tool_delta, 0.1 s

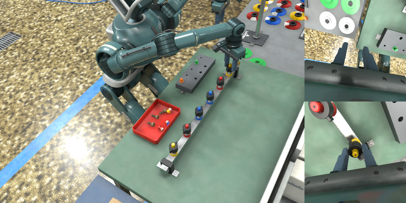R 265 886 978, 0 100 -1, -55 1 83, 34. L 253 819 1247, 0 100 1, -55 1 -84, 37. Base. Camera 986, -8 74 67, 99 11 0

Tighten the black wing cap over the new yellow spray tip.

R500500499500500502517 L500500500500500500540
